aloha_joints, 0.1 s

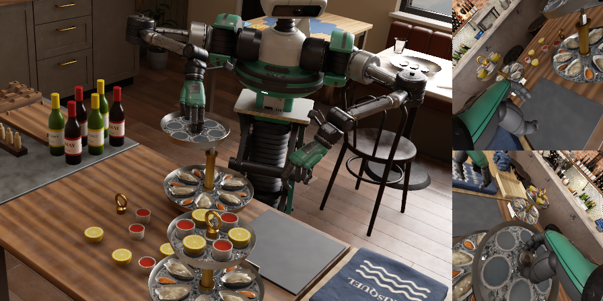R joints 108 71 -97 128 -107 65 -135, 445 -191 295, -1 -1 -100, 96 28 -1, 30, tips 15 27 124, 24 71 125, 6 72 125, -10 43 56, -22 42 51. L joints 95 52 -98 95 96 -48 -9, 542 143 219, -1 1 -100, -65 76 1, 50, tips 15 -14 125, 24 -79 125, 6 -79 125, -10 -40 66, -21 -39 60. Torso joints 323. Base. Camera 2010 170 1061, -87 -15 -46, -21 97 9
[1.662, 0.906, -1.704, 1.660, 1.678, -0.835, -0.150, 0.52, 0.015, -0.014, 0.125, 0.024, -0.079, 0.125, 0.006, -0.079, 0.125, -0.010, -0.040, 0.066, -0.021, -0.039, 0.060, 1.884, 1.246, -1.699, 2.227, -1.872, 1.141, -2.355, 0.31, 0.015, 0.027, 0.124, 0.024, 0.071, 0.125, 0.006, 0.072, 0.125, -0.010, 0.043, 0.056, -0.022, 0.042, 0.051, 0.323, 0.000, 0.000, 0.000]

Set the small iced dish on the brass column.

[1.665, 0.908, -1.704, 1.665, 1.677, -0.837, -0.146, 0.53, 0.015, -0.014, 0.124, 0.024, -0.079, 0.126, 0.006, -0.079, 0.125, -0.010, -0.040, 0.065, -0.021, -0.039, 0.060, 1.894, 1.180, -1.700, 2.260, -1.872, 1.133, -2.322, 0.16, 0.016, 0.052, 0.115, 0.022, 0.059, 0.122, 0.006, 0.057, 0.120, -0.010, 0.042, 0.056, -0.021, 0.041, 0.051, 0.322, 0.000, 0.000, 0.000]
